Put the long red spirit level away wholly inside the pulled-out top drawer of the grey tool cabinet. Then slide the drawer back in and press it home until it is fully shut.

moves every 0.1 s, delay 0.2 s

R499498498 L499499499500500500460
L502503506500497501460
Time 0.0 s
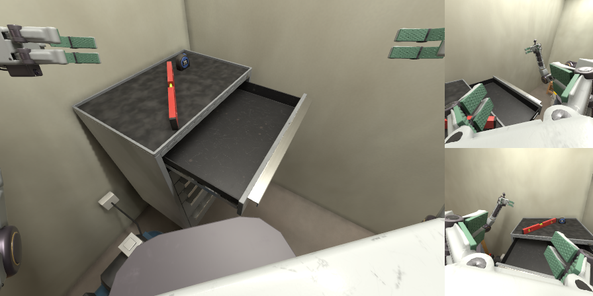C549 R582528336403507522523540589112e623610273 L432533343599508514516461409112e380603266

L506509517499493503460
L508513526498489505465
R500499499 L509515530498485507500
L509515530498483508500
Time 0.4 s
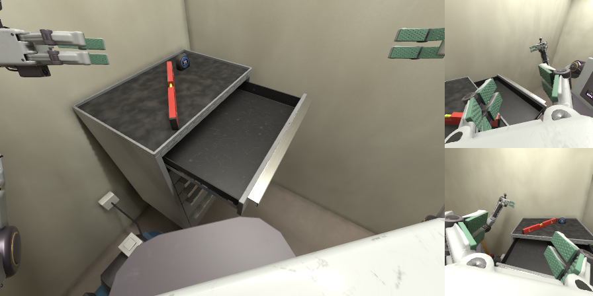C549 R582528336403507522523540589112e624610273 L434536348597511521523460411072e380602266

L508514528497482508500
L507513526497482508500
L506512525498482508500e496494501
L506512524498482508500e497494503
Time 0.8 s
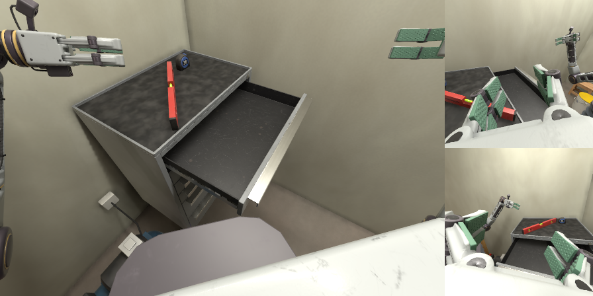C549 R582528336403507522523540589112e623610273 L438543362588523542548461421066e378600266

L506512522497482508500e497493504
L505511522497482508500
L505511521498482508500
L504512521498482508500
